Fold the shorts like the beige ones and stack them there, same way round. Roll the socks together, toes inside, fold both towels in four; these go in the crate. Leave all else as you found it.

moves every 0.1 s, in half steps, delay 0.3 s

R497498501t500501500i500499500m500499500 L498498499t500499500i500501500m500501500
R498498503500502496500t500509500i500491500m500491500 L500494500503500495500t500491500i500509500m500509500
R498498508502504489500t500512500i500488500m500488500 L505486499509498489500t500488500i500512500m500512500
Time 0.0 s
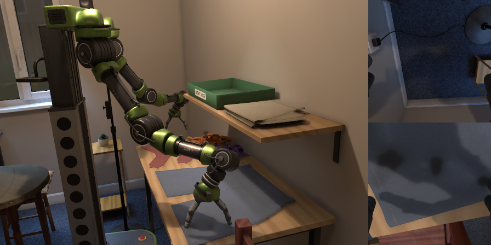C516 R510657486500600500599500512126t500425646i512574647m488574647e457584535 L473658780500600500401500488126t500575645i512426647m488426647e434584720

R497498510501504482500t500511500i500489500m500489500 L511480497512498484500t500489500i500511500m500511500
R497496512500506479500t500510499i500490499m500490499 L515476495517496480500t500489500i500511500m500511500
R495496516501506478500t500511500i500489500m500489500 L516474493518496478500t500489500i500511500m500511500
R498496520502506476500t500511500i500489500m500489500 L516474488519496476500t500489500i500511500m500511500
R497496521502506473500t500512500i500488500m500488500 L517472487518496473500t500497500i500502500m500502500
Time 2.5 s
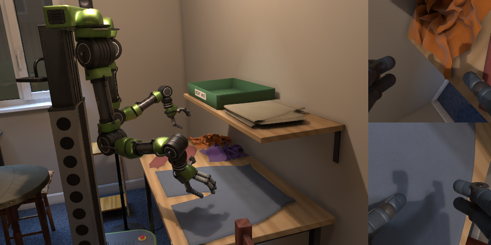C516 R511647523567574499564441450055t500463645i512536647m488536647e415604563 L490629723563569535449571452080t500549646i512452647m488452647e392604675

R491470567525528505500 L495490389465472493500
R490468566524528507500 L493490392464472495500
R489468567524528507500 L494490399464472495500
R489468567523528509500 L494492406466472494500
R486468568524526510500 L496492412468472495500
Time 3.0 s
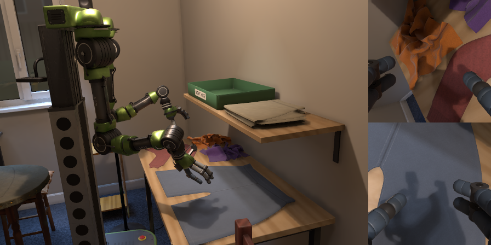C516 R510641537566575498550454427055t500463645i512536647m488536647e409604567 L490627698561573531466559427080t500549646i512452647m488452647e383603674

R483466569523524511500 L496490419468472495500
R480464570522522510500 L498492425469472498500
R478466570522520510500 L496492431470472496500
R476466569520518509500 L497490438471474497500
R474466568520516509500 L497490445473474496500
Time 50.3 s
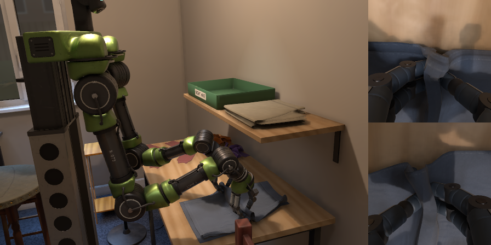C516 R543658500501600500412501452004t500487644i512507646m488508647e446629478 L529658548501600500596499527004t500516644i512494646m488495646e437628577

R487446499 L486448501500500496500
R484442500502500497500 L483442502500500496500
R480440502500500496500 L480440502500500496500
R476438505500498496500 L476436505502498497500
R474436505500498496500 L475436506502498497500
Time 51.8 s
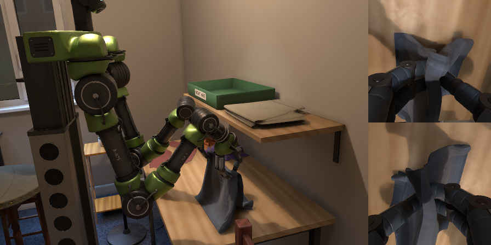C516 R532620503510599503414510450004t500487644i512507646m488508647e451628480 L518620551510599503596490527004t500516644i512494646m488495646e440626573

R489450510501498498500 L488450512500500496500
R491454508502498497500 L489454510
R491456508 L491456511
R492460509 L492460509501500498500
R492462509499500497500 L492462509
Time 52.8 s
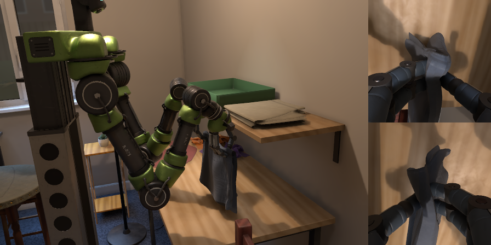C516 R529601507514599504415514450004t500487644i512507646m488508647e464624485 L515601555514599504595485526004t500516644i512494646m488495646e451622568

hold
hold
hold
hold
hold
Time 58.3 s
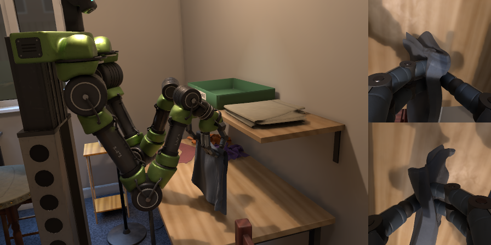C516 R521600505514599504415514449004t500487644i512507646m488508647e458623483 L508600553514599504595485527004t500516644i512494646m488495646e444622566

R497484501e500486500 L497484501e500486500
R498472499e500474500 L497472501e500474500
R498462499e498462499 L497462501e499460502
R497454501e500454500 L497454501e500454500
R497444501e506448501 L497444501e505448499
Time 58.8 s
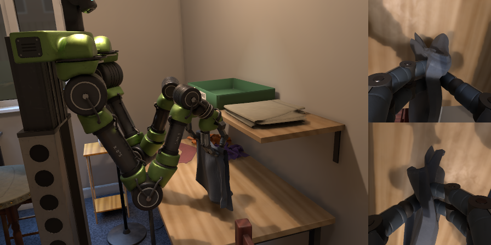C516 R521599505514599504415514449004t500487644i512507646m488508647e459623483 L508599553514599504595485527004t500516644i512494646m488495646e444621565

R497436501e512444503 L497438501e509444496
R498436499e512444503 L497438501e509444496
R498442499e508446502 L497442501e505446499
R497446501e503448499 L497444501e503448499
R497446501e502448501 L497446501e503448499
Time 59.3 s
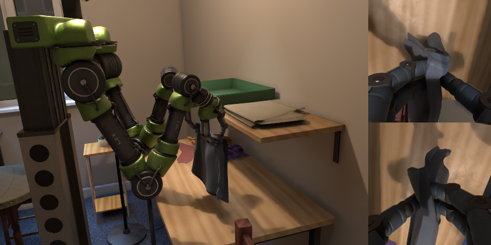C516 R521588505514599504415514449004t500487644i512507646m488508647e459613483 L508588553514599504595485527004t500516644i512494646m488495646e445612565

R497448501e500448500 L497448501e502448501
R497446501e502448501 L497448501e502448501
R497448501e500448500 L497448501e499448502
R497446501e500448500 L497446501e502448501
R497448501e500448500 L497446501e502448501
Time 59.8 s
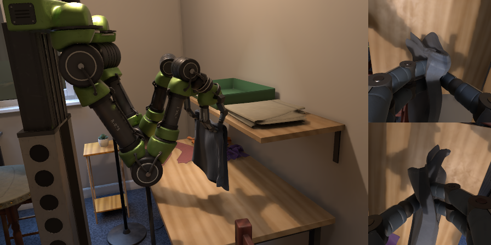C516 R521577505514599504415514449004t500487644i512507646m488508647e460601484 L508577553514599504595485527004t500516644i512494646m488495646e445600565

R497448501e500448500 L497448501e502448501
R497450501e498450499 L497450501e499450502
R497446501e503448499 L497448501e502448501
R497446501e503448499 L497448501e502448501
R497448501e500448500 L497448501e501448503
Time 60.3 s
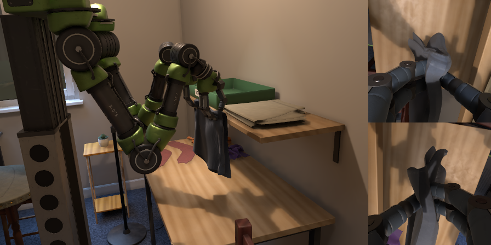C516 R521566505514599504415514449004t500487644i512507646m488508647e460590484 L508565553514599504595485527004t500516644i512494646m488495646e445589565

R497448501e500448500 L497448501e501448503
R496446500e501448498 L496446502e502448501
R496444500e503448499 L496444502e503448499
R498446499e503448499 L497446501e503448499
R498448499e501448498 L497448501e502448501
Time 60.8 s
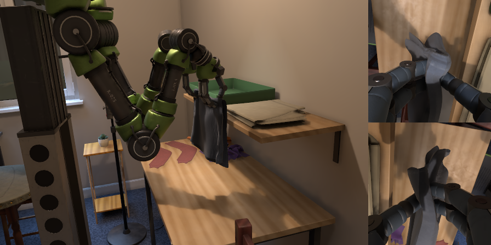C516 R521555505514599504415514449004t500487644i512507646m488508647e460579484 L508555553514599504595485527004t500516644i512494646m488495646e445578565

R498448499e500448500 L497448501e502448501
R497448501e500448500 L497448501e499448502
R497446501e500448500 L497448501e499448502
R497446501e500448500 L497448501e499448502
R497448501e498448499 L496448502e499448502
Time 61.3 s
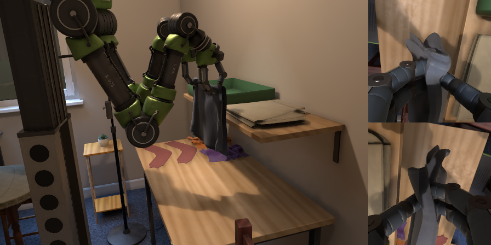C516 R521544505514599504415514449004t500487644i512507646m488508647e460568484 L508543553514599504595485527004t500516644i512494646m488495646e445567565

R497454501e494450499 L496452502e495450504
R497462501e489456496 L497462501e492456507
R496472500e490468497 L497472501e493468505
R496482500
hold
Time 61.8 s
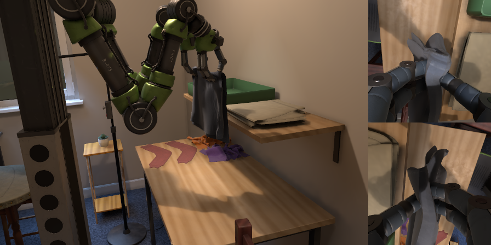C516 R521533505514599504415514449004t500487644i512507646m488508647e459557483 L508533553514599504595485527004t500516644i512494646m488495646e445556565

hold
hold
hold
hold
hold
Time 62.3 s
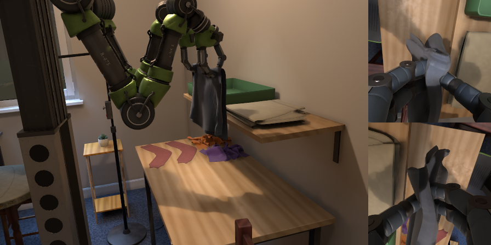C516 R521531505514599504415514449004t500487644i512507646m488508647e458553483 L508531553514599504595485527004t500516644i512494646m488495646e444552566

hold
hold
hold
hold
hold
hold
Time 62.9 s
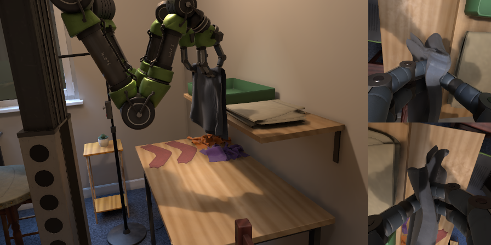C516 R521530505514599504415514449004t500487644i512507646m488508647e458553483 L508531553514599504595485527004t500516644i512494646m488495646e444552566

hold
hold
hold
hold
hold
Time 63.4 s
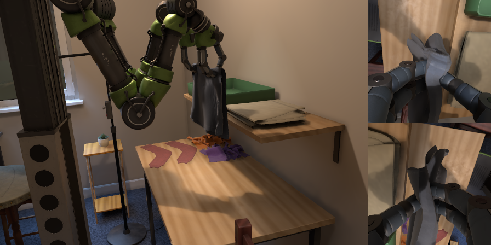C516 R521530505514599504415514449004t500487644i512507646m488508647e458553483 L508531553514599504595485527004t500516644i512494646m488495646e444552566

hold
hold
hold
hold
hold
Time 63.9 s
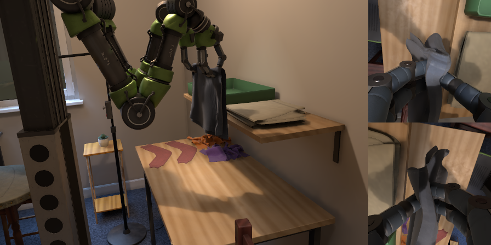C516 R521530505514599504415514449004t500487644i512507646m488508647e458553483 L508531553514599504595485527004t500516644i512494646m488495646e444552566

R501484503501500494500 L500484504501500494500m500523487
R504472505503498488500 L503470506503500488500
R510460506503498483500 L508460509505500484500
R512458507504498481500 L511456509506500482500
R516456509505498480500 L515454511507500481500
R518456508505496480500 L516454512506500478500
R520454509506496478500 L519456511507500476500
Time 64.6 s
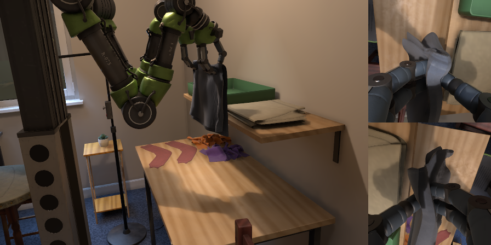C516 R522527506519598505416519449004t500487644i512507646m488507646e459553484 L509527553519598505594480527004t500516644i512494646m488495646e445551565

R523456509506496478500 L522458510507500476500
R527456509506498478500 L527458513506500478500
R533458510505500480500 L531458514505500480500
R540458511504500481500 L538458515506498482500
R545458515503500483500 L543458514505498484500
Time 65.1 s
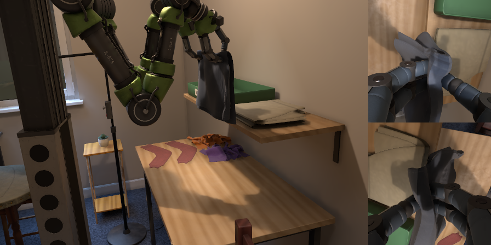C516 R527518508534594510422534448003t500487644i512507646m488507646e463551485 L514518555534594510590465525004t500516645i512495646m488495646e447550563

R549458515505500484500 L548458517505500484500
R554460515505500484500 L554460518505500484500
R555466516505500484500 L556466519505500484500
R558472515505500484500 L559474518505500484500
R560482516504500486500 L560484521504500486500
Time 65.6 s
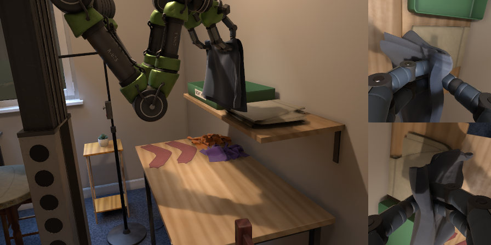C516 R537509510545588513427545449003t500487644i512507646m488507646e469548486 L523509558546588513585453524004t500516645i512495645m488495646e452547562

R562490517503502488500 L562490520503500488500
R563496518503502490500 L562496520502500489500
R565500519505502491500 L564500521502500492500
R567502520504502493500 L566502522502500492500
R568502519504502493500 L569502521502500492500
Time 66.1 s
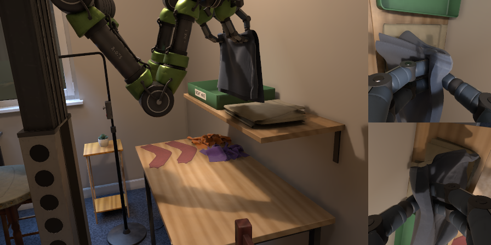C516 R550504514554583515432554450003t500487644i512507646m488507646e473545487 L536504562554583515580444522004t500516645i512495645m488495646e457545564

R568502519502502492500 L569502521501500491500
R568502519502502492500 L569502521501500491500
R568502519502502492500 L566504522
R567502520504502493500 L566504522501500494500
R565504519504502493500 L564502521501498494500
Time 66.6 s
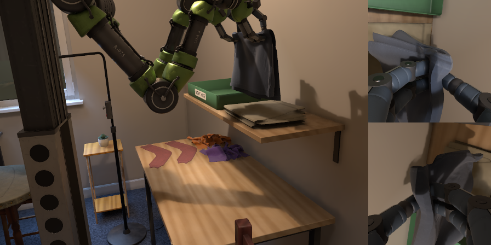C516 R565504518558580517434558453003t500487644i512507646m488507646e476543488 L551504566558580516577439521004t500516645i512495645m488495646e461543567

R563502518 L562504520
R562502517 L561504519500500496500
R560502516 L561504519
R558504515 L558504520
R555506516 L556504519
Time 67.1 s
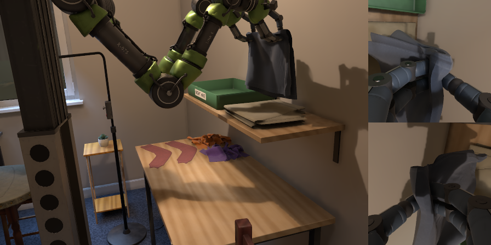C516 R580505523561577518436562455003t500487644i512507646m488507646e481539490 L566505571561577517574436521004t500516645i512495645m488495646e466540570

R554506515 L553506517
R550504513 L550506518
R548504514 L548506517
R546504513 L547506516
R544506512 L543506514
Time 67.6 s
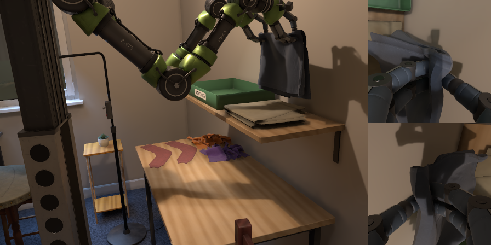C516 R593507526562577518436562455003t500487644i512507646m488507646e487534492 L579506574562577517574436521004t500516645i512495645m488495646e472536572

R541506512 L540506514
R538506510 L539504513
R533504510 L532504512
R520502505 L521502508
R508500502 L509500505
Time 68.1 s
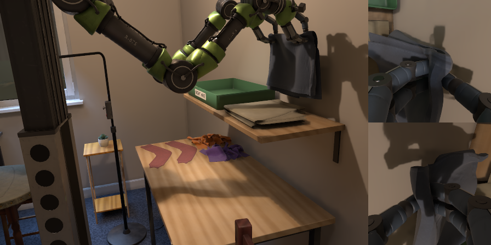C516 R604508529562577518436562455003t500487644i512507646m488507646e492529493 L590508577562577517574436521004t500516645i512495645m488495646e476532573

hold
hold
hold
hold
hold
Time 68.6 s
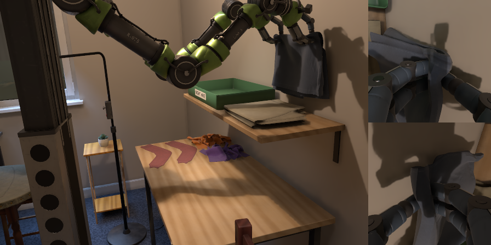C516 R609509531562577518436562455003t500487644i512507646m488507646e494526494 L595509579562576517574436521004t500516645i512495645m488495646e479530574

R498498499
hold
hold
hold
hold
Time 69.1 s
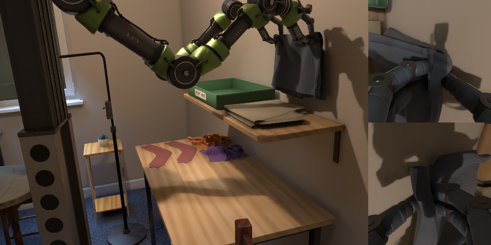C516 R609509531562577518436562455003t500487644i512507646m488507646e494526494 L595509579562576517574436521004t500516645i512495645m488495646e479530574

hold
hold
hold
hold
hold
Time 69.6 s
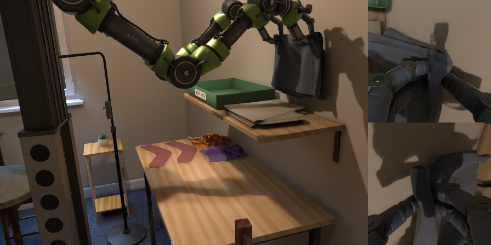C516 R609509531562577518436562455003t500487644i512507646m488507646e494526494 L595509579562576517574435521004t500516645i512495645m488495646e479530574

hold
R497508498 L495508501
R496518500 L495520501
R496528500 L495530501
R496532500 L495534501
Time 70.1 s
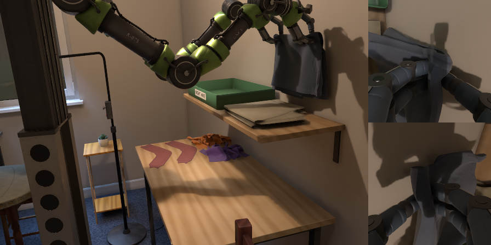C516 R609509531562577518436562455003t500487644i512507646m488507646e494526494 L595509579562576517574436521004t500516645i512495645m488495646e479530574

R495534497 L495534501
R495534497 L495534501
R495532497 L496532500
R492530498 L493532500
R486530496 L485530498
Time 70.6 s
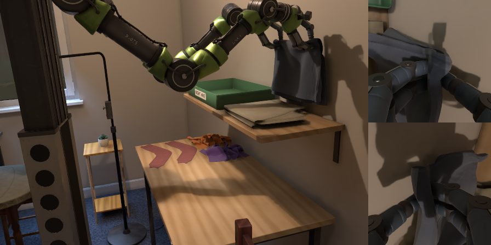C516 R609515531562577518436562455003t500487644i512507646m488507646e492529493 L595515579562576517574436521004t500516645i512495645m488495646e476532575

R478526494 L477528496
R466522492 L465522493
R456522488i500477488 L455522490
R451522485 L451522488
R452522486 L451524488
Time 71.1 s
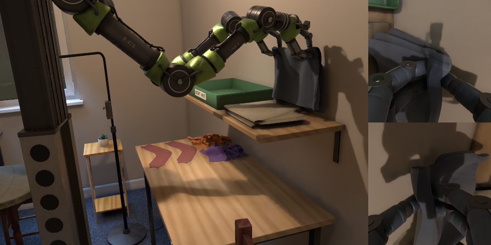C516 R607522530562577518436562455003t500487644i512506646m488507646e488533492 L593522578562576517574435521004t500516645i512495645m488495646e472536575

R455522485 L455522490
R459524488 L458524489
R459524488 L459524490
R460524489 L459524490
R460522489 L459522490
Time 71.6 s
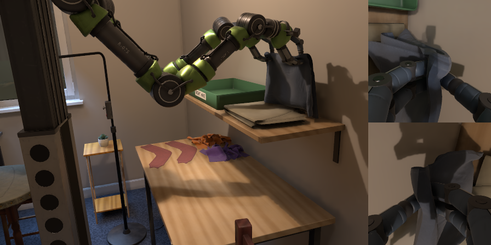C516 R598527528562576518436562455003t500487644i512506646m488507646e481540490 L585527576562576517573435521004t500516645i512495645m488495646e465542574

R462522490 L461522491
R462520490 L463520492
R466520492 L465522493
R467518493 L466520494
R470518492 L469518494
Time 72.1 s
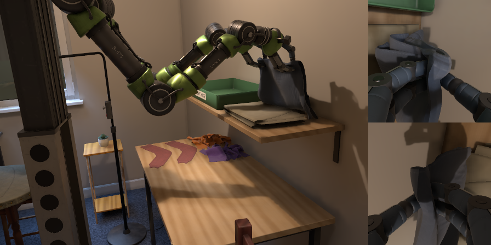C516 R591532525562576518436562455003t500487644i512506646m488507646e473545488 L577532573562576517573435521004t500516645i512495645m488495646e457547574

R472514493 L471516495
R475514492 L474514494
R482508494
L488504500
hold
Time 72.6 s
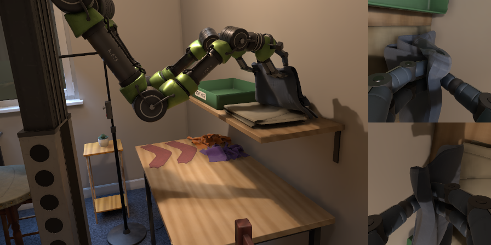C516 R584536524562577518436562455003t500487644i512506646m488507646e467549486 L571536572562576517573435521004t500516645i512495645m488495646e451550574

hold
hold
hold
hold
hold
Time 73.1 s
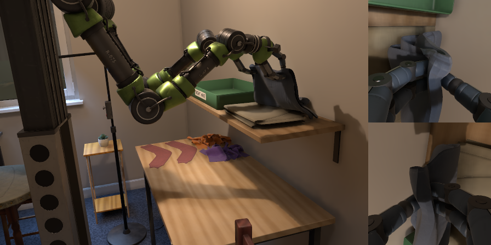C516 R582538523562577518436562455003t500487644i512506646m488507646e465550485 L569537571562576517573435521004t500516645i512495645m488495646e449551574

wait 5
R488504497 L488504500
R480510495 L479512497
R472518493 L471518495
R468520491501500498500 L467522493501498498500
R464524491 L466526492
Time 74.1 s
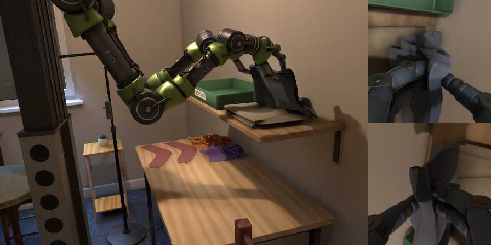C516 R582538523562577518436562455003t500487644i512506646m488507646e464550485 L568538571562576517573435521004t500516645i512495645m488495646e448551574

R464528491 L463528492
R462532490501500498500 L461532491501500498500
R462534490 L461534491
R462536490 L461536491
R462536490499502497500 L461538491501500498500
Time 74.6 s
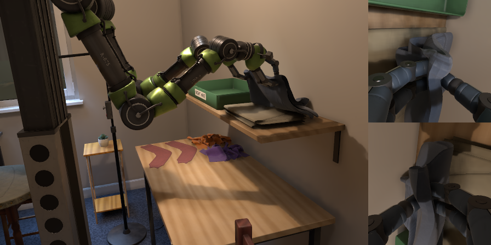C516 R575543521562576518436563455003t500487644i512506646m488507646e457554483 L562543569563576518573435521004t500516645i512495645m488495646e442554575

R462538490 L461540491
R462540490499500497500 L461540491
R464540491 L463542492499500497500
R467540490502500497500 L465542493
R468540491 L467540493
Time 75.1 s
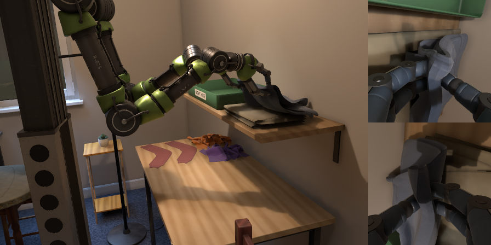C516 R568552519564575518437564456003t500487644i512506646m488507646e447557480 L554551567564575518572434520004t500516645i512495645m488495646e432557576

R470540492 L469540494501500498500
R472536493501500498500 L471538495
R475534492 L474536494502498497500
R478532494499500497500 L477534496
R481528493 L480528495
